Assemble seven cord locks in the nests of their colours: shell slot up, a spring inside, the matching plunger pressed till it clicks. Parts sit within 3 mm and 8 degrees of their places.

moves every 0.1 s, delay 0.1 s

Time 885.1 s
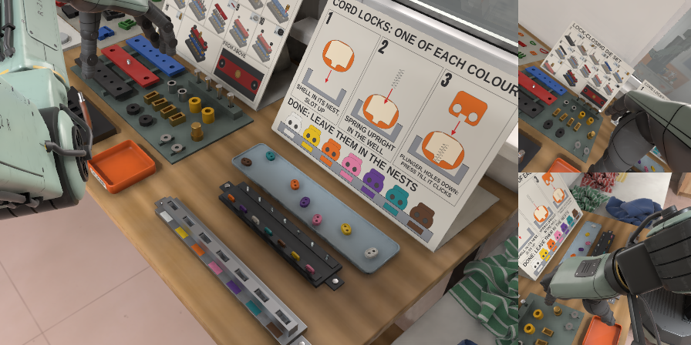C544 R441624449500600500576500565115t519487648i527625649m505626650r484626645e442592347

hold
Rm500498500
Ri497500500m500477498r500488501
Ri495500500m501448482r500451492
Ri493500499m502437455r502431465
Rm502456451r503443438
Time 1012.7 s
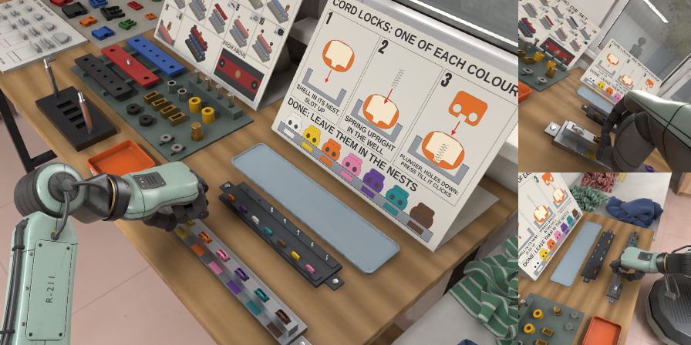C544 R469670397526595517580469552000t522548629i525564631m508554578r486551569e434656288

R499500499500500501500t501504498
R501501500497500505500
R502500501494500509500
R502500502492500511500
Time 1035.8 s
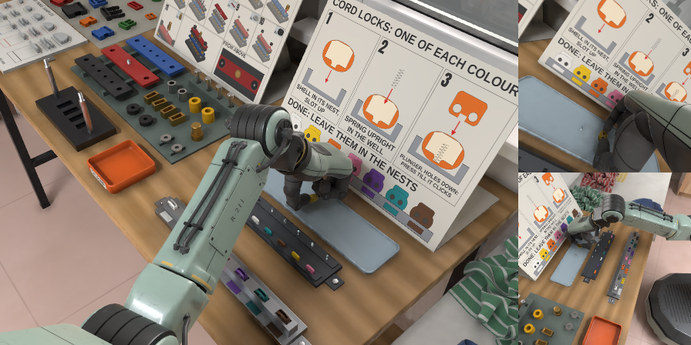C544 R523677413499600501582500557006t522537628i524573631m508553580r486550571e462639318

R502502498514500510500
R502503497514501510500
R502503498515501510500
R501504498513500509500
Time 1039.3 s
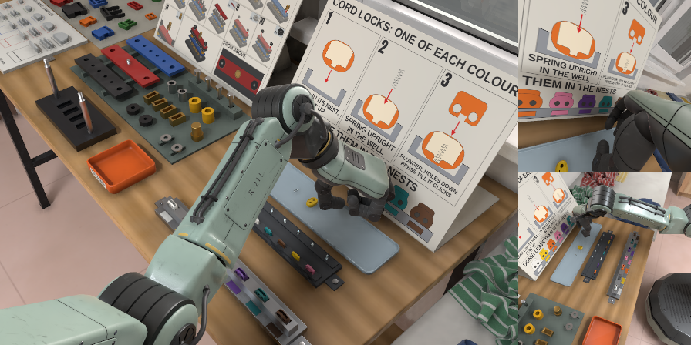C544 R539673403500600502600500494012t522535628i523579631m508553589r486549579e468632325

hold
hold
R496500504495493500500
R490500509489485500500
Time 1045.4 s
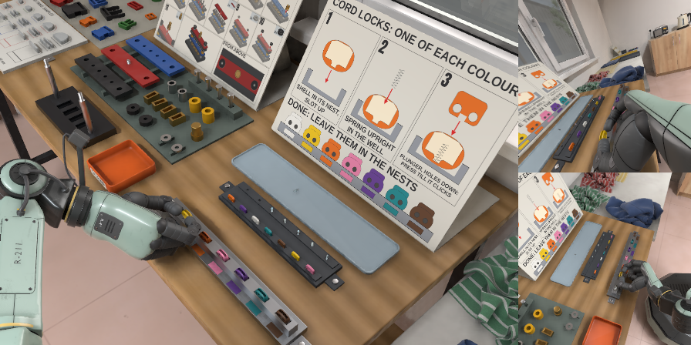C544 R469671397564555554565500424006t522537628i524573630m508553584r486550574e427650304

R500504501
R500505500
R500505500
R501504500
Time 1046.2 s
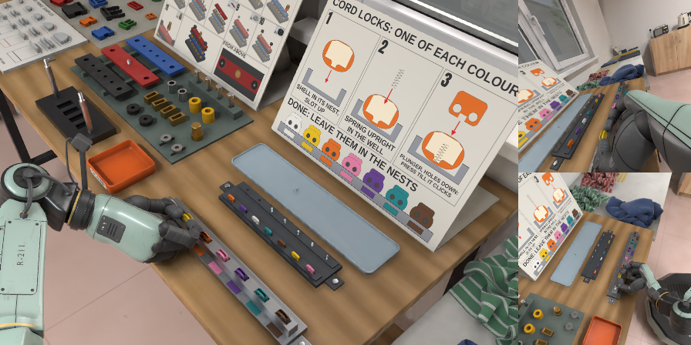C544 R469674398564555554565500424006t522537628i524573630m508553584r486550574e427650305

R499500499
hold
R500500500
R501500501
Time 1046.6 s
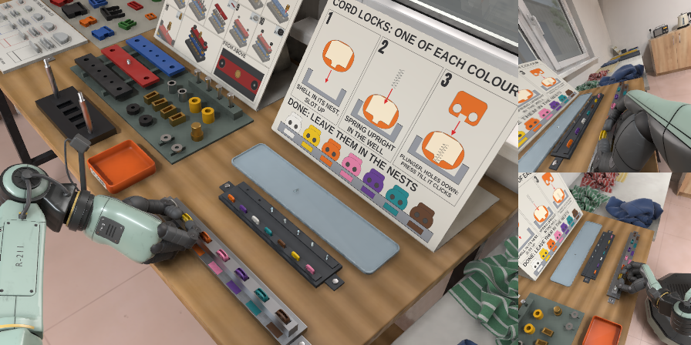C544 R468674397564555554565500424006t522537628i524573630m508553584r486550574e427650304

hold
R500501500
hold
hold
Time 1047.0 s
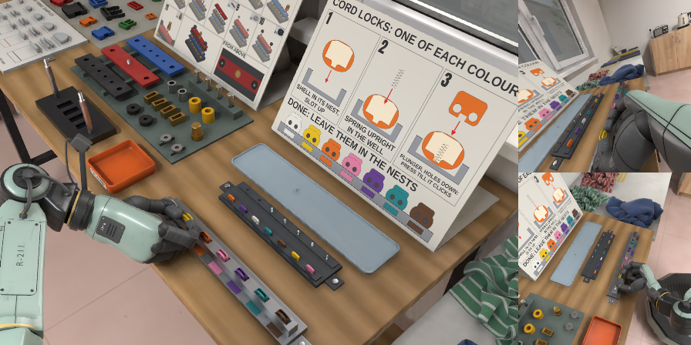C544 R469674398564555554565500424006t522537628i524573630m508553584r486550574e427650305

Rt500501500i500499500
hold
Rt500499500i500501500
hold
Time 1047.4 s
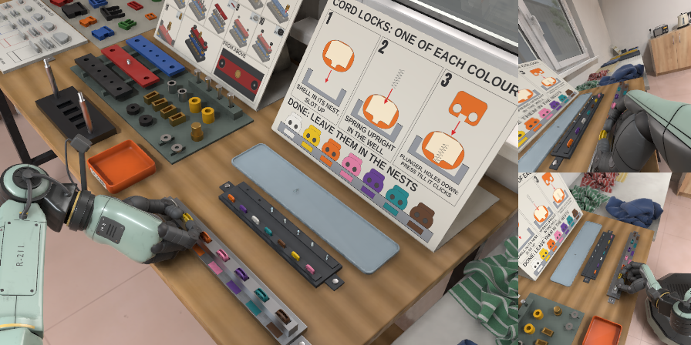C544 R469674398564555554565500424006t522537628i524573630m508553584r486550574e427650305

Rt500498500i500502500
hold
hold
hold
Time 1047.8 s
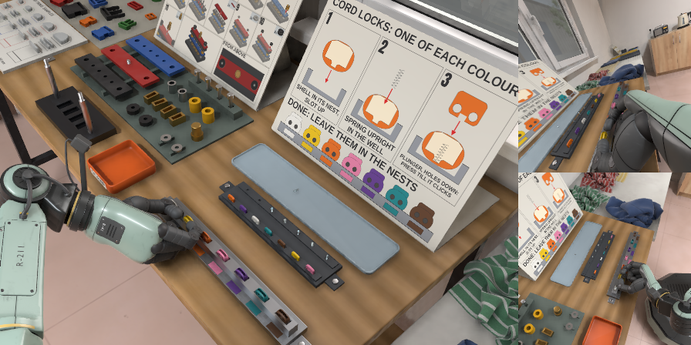C544 R469674398564555554565500424009t523536628i524575630m508553584r486550574e427650304

R501488500500499500500t499501501i500498500m500500506r500499505
R503478501499496501500t499504501i500496500
R510482503497486503500i500496500r500499504
R517491505494476505500t500504500
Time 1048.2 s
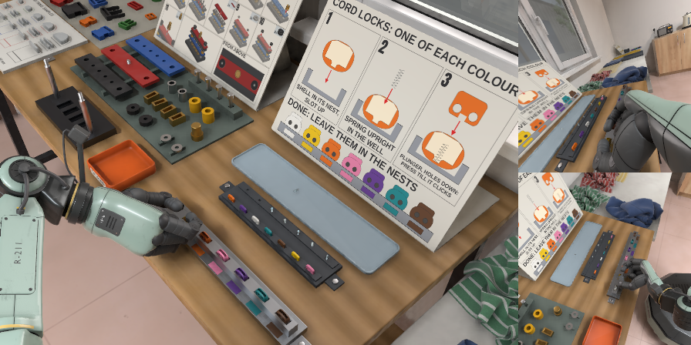C544 R469668398559557557569500428005t522538629i524572631m508552589r486549579e427650304

R521497506493470506500
R522500507492468505500t500499500
R521501507492469503500t500500499i500498499m500500499r500500499
R519500508492471502500t501500500i500499500m499500500r500500501
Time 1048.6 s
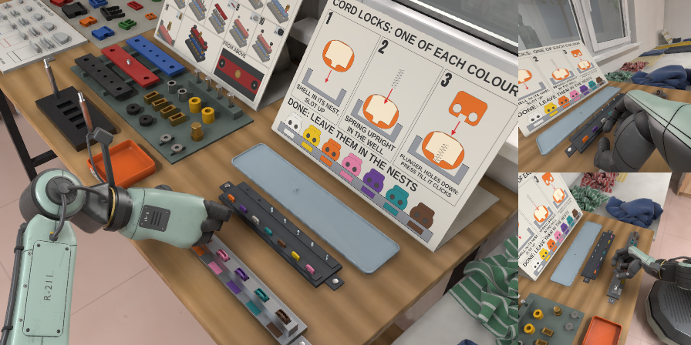C544 R477668402526568568593500464003t522540629i524571630m508553589r486548580e434655290

R518500508493472501500t500501500r500500501
R517501507493473500500t500502500i500499500m500500499r500500498
R517501507493475500500i500501500m500500501r500500499
R517501508493475499500m500500501
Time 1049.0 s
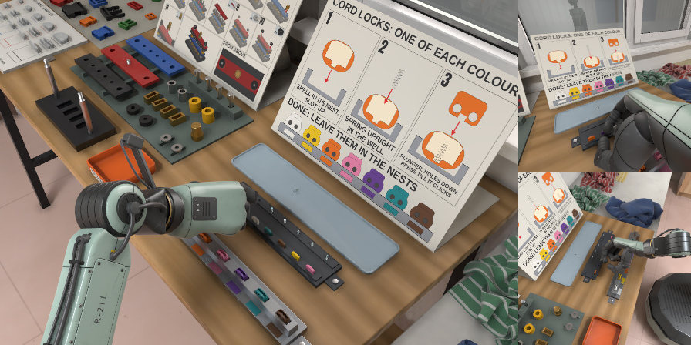C544 R483669405500576565600500500001t522541629i524570630m508552589r486548580e438656284

R516501509493475498500r500500501
R516501510493475498500
R516501509493474497500
R517501509494474496500
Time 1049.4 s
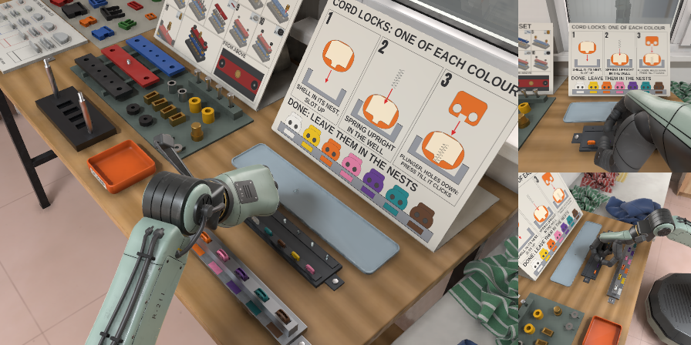C544 R489670408477584549591500542001t522542628i524571630m508552590r486548579e444655289

R517501510494474496500
R516501511494473495500
R516501511494471494500
R517501511494470493500
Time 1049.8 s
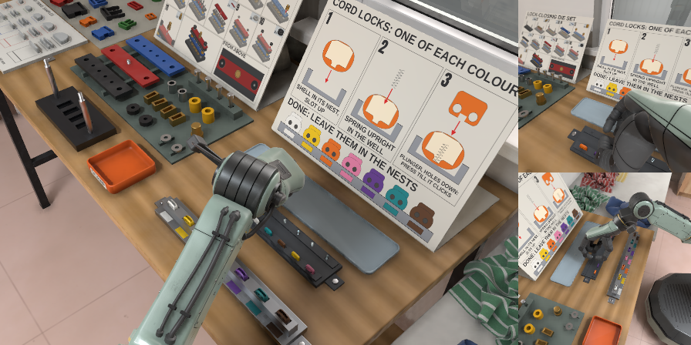C544 R496671412467590529566500575001t522542628i524571630m508552590r486548579e454651298

R518501511495469491500
R517502511497469491500
R516501511498468491500
R516501511498468490500
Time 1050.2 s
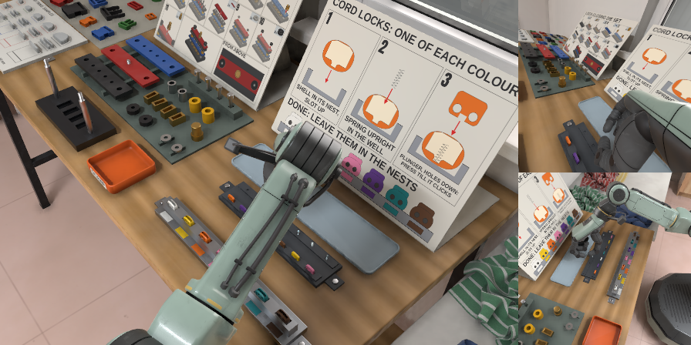C544 R503672416470595508525500597001t522542628i524571630m508552590r486548579e468641311

R516502510500469489500
R516502509501469490500
R514502508502471491500
R513502508503474492500
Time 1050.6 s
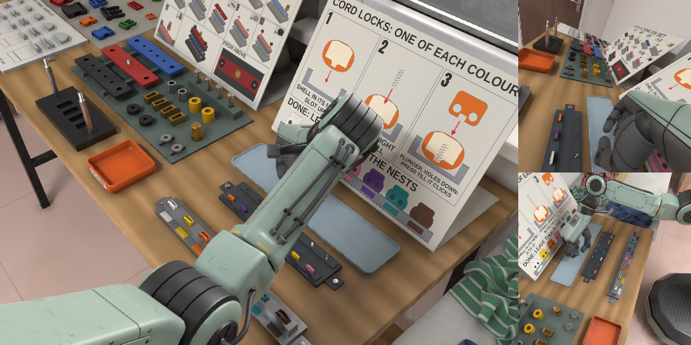C544 R511673420484599496477500597001t522542628i524571630m508552590r486548579e479627324

R512503507503476493500
R509507505503482494500
R505515502502490496500
R502514500501496499500
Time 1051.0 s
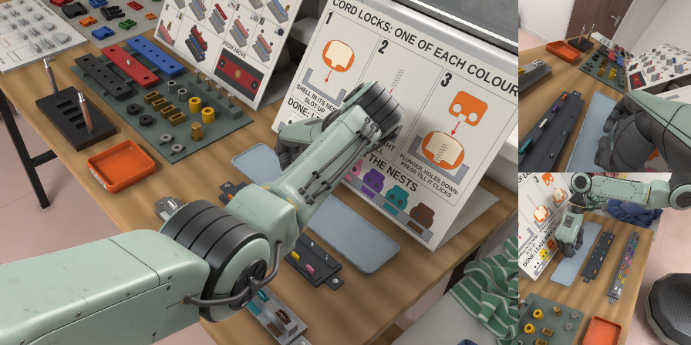C544 R516676422495600497448500585001t522542628i524571630m508552590r486548579e487613332

R501505501
R500501500
hold
hold
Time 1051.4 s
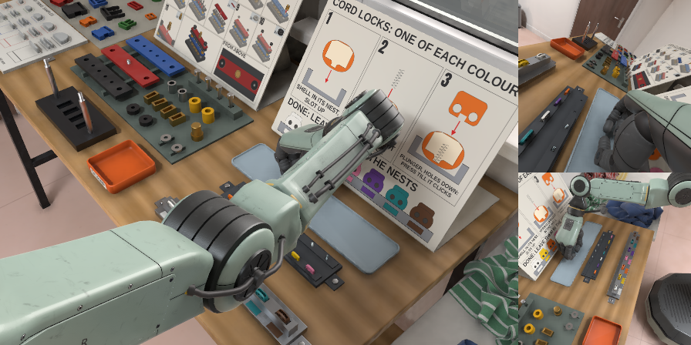C544 R516679422495600497446500584001t522542628i524571630m508552590r486548579e488610333

R500502500
R500505500
R500506500
R500506500
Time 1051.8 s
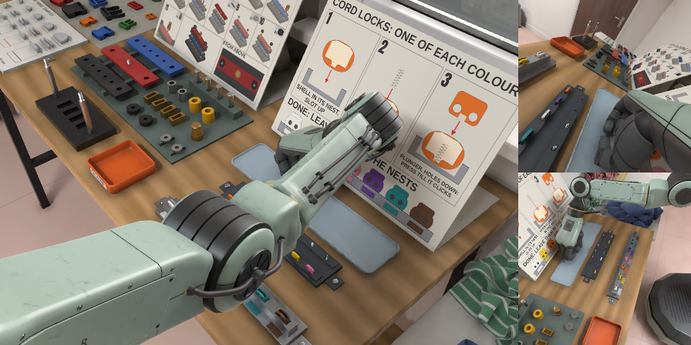C544 R516680422495600497446500584001t522542628i524571630m508552590r486548579e488610333

hold
R500501500
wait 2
Rt500502500i500498500
Rt500505500i500496500
hold
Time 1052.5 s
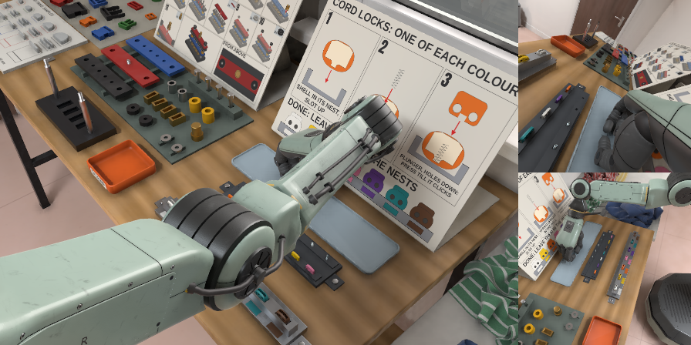C544 R516681422495600497446500584000t522542628i524570630m508552590r486548579e488610334

Rt500504501i500496501
Rt500503501i500496501
Rt500503500i500496500
Rt500501499i500498499
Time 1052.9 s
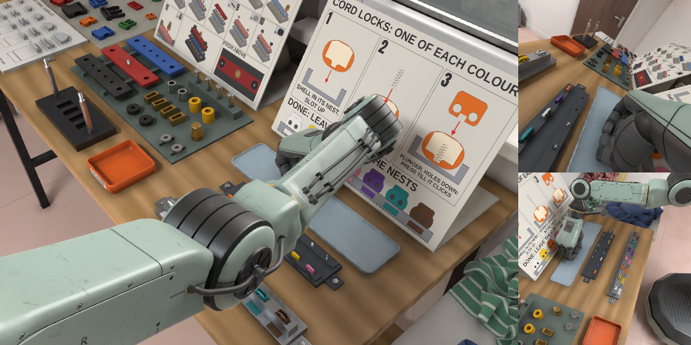C544 R516681422495600498446500584000t522548629i525566631m508552590r486548579e488610334

Rt501504498i501496498m500500497r500500498
Rt501506496i501494496m500500496r500500496
Ri501494497m500500496
Rm500500496r500500496
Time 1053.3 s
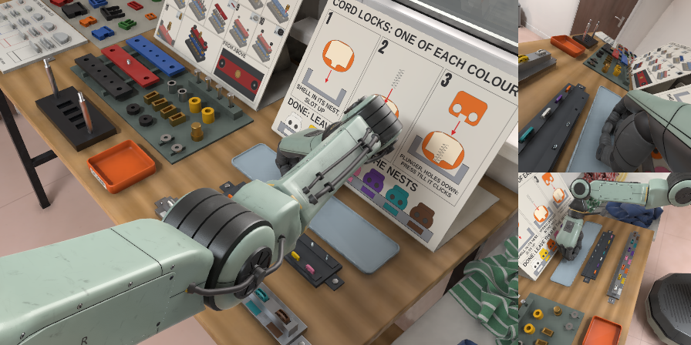C544 R516681422495600497446500584000t522549628i525565630m508552587r486548577e488610334

Rm500500496r500500497
R500499500m500500496r500500497
R500497500m500500496r500501497
R500495500
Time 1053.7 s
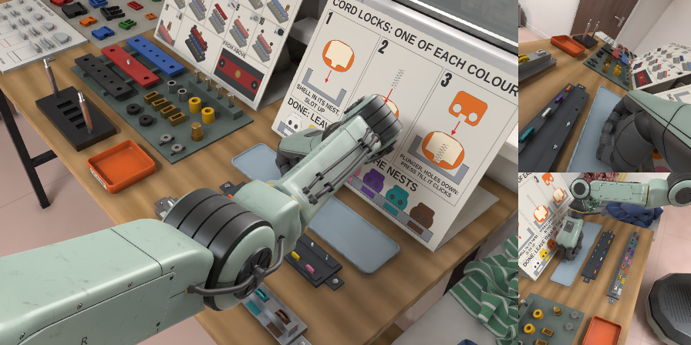C544 R516681422495600497446500584000t522549628i525565630m508553583r487548573e488610334

R500494500m500500497r500501497
R500494500m500500497r500501497
R500494500
Rm500501498r500502498
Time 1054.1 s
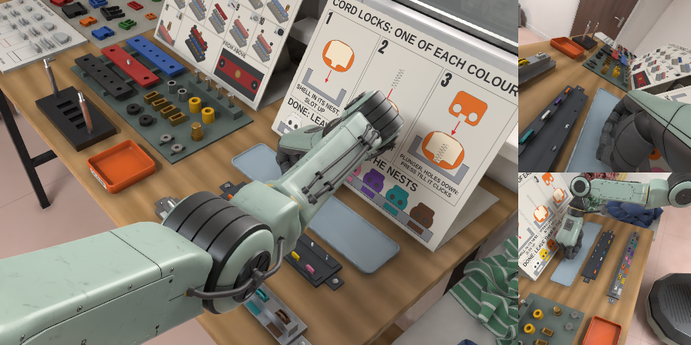C544 R516679422495600497446500584000t522549628i525564630m508553578r486550569e488610333

hold
hold
hold
R501499499500508500500
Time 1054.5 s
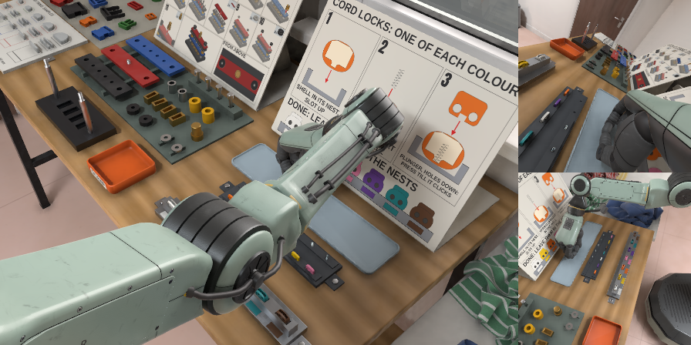C544 R516678422495600497446500584000t522549628i525564630m508554576r486552567e488611333

R502499497500515500500
R502499495500519500500
R502499495500524500500
R502500495500527500500
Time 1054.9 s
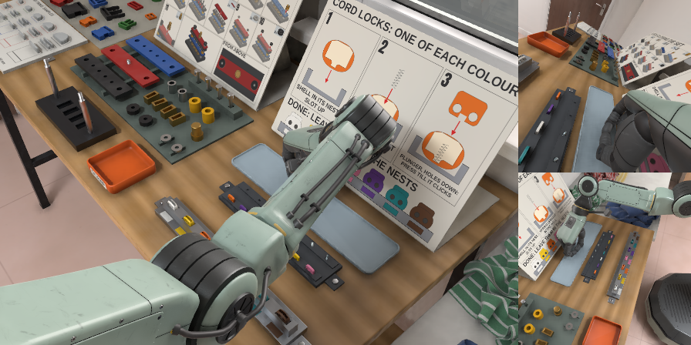C544 R517677421495600498468500595000t522549628i525564630m508554576r486552567e483620328

R503501495500529499500
R503501494500531499500
R502500494500533500500
R503500494500533500500
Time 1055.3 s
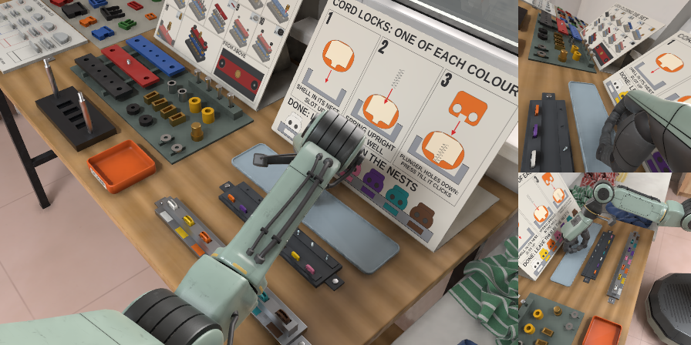C544 R518677418494600501513500599000t522549628i525564630m508554576r486552567e474633319

R503501494499533499500
R503501493499533499500
R503500494500533499500
R503501494499532499500
